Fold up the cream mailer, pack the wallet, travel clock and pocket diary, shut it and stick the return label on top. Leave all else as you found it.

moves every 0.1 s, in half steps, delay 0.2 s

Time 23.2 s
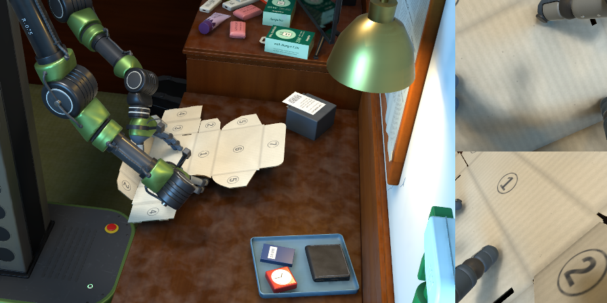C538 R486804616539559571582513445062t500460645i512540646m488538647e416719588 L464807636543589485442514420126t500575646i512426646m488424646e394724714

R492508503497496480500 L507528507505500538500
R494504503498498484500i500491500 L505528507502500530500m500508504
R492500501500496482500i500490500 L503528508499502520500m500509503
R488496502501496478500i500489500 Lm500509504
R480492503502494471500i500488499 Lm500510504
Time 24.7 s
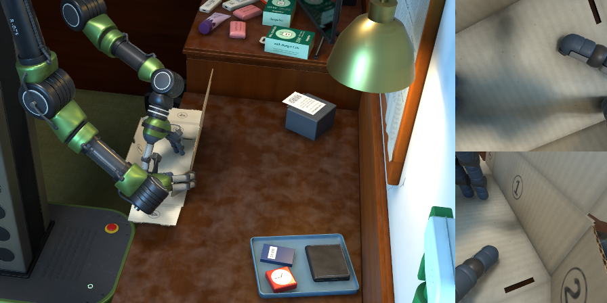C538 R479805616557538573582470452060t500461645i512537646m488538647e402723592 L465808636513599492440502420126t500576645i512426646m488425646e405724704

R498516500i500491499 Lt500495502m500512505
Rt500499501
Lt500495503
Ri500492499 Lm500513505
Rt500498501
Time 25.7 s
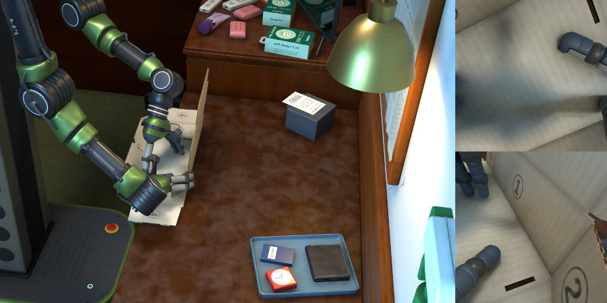C538 R479806616557536574582468452058t500462645i512537646m488538647e402723592 L465808636514599491439502421126t500575646i512426646m488427647e404724705

L495412567487516479500t500503498m500492497
Rt500496500i500494499 L502424596489512481500m500490496
L515446619489508481500t500503499
L529472631487504479500m500496499
L542496638485502476500
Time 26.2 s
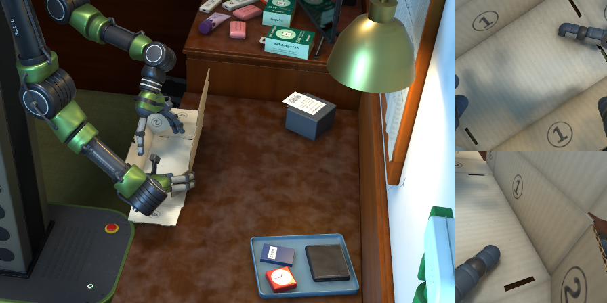C538 R479806616557536574582469452058t500462646i512537647m488538647e402723592 L463794644524595481430503429126t500573646i512426646m488432649e390724714

Rt500496501i500495500 L552514636481500474500m500499500
L560528619481498474500
Rt500495501 L567542594481498478500
Ri500495499 L570558555486498486500
Ri500496499 L567564520489500495500
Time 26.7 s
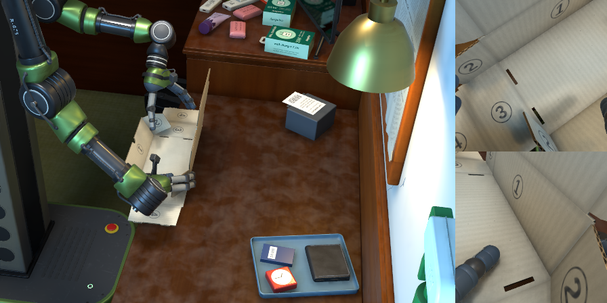C538 R479806616557536574582468452059t500462645i512537647m488538647e402723592 L471790671538587468429506430126t500575645i512426646m488426647e379722710

L535550475493502507500
L493526444496504517500
Rt500494501 L441500447499506522500
L403482466499506526500
L396474461500508528500
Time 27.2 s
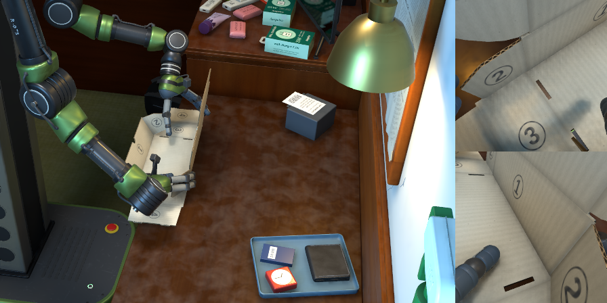C538 R479806616557537574582469452059t500462645i512537646m488538647e402723592 L481799675541583462429503430126t500575645i512426646m488426647e390724708

Ri500496500 L412476443499510526500i500503502m500504502
L444486423500516516500i500503502
Ri500497500 L473498413501520506500
Rt500493501 L511504414498520500500i500505502
L536508423498520498500
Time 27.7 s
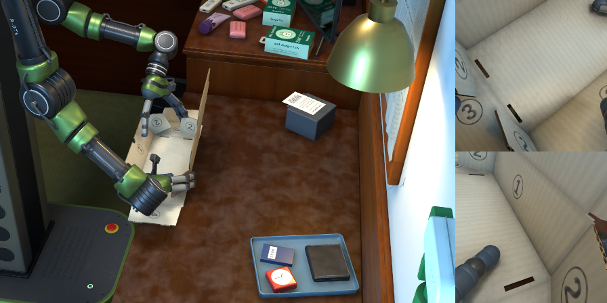C538 R479806616557536574582469452059t500462646i512537647m488538647e403723592 L464796664524589460425490434126t500575645i512423646m488426647e383723711

L531504456499518496500i500505502
L507494491505516493500
Rt500492500 L477474525513512488500
L460454550518510486500
L455446572522508483500
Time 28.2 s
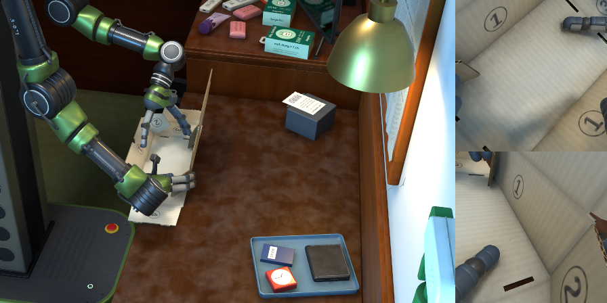C538 R479806616557536574582469452059t500462646i512538647m488538647e403723592 L467797652520588458418491443126t500575645i512427647m488426647e392724711

L457452588526508483500i500499499
L460476596532510482500i500498499
Ri500497499 L462502598538514483500
L466518593542516482500i500498499
L467524589546518482500
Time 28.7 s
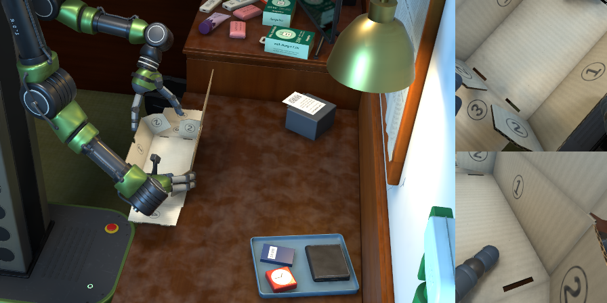C538 R479806616557536574582469452060t500461645i512538647m488538647e403723591 L459789665527591470414509449126t500575645i512428647m488426647e377721714

L465526585546518480500
L463528586544518478500
L453542589541520476500
Rt500492501 L444560594541520474500
L439582591539520473500
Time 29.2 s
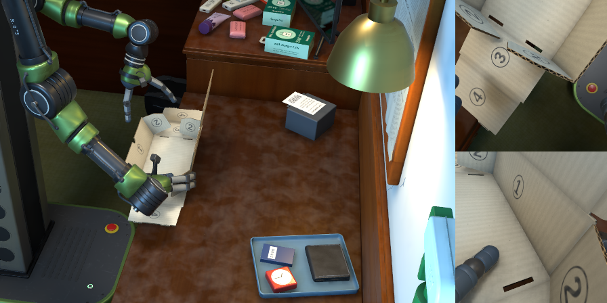C538 R479806616557537574582469452060t500461645i512538646m488538647e403723591 L452793684537593493412532466126t500575645i512426646m488426647e367717718

L442596582539520471500
L456598564534520467500
Ri500496500 L472596546530522464500
L486590530523522461500
L497586521517524457500
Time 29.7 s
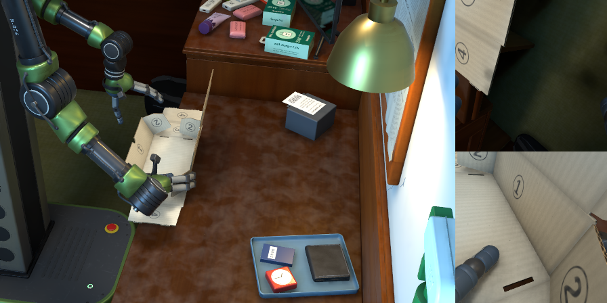C538 R479806616557537574582469452060t500461645i512538646m488538647e403723591 L442808701554584510417555489126t500575645i512426646m488426647e356711726

Rt500492501 L504582512510524456500
L509574505504524457500
L506552499500518470500
hold
L502512498499504494500
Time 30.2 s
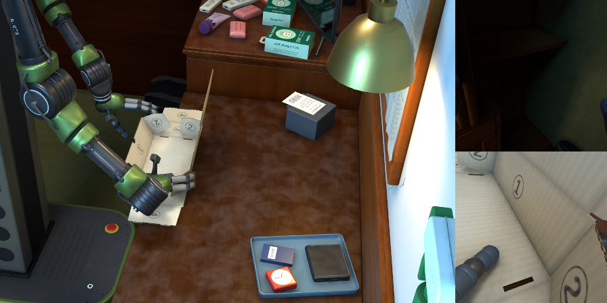C538 R479806616557537574582469452060t500461645i512538647m488538647e403723591 L441824706577563510436576509126t500575645i512426646m488426647e369713740

L500504498
hold
Rt500491501
hold
L504500499t500496500i500505500m500504500
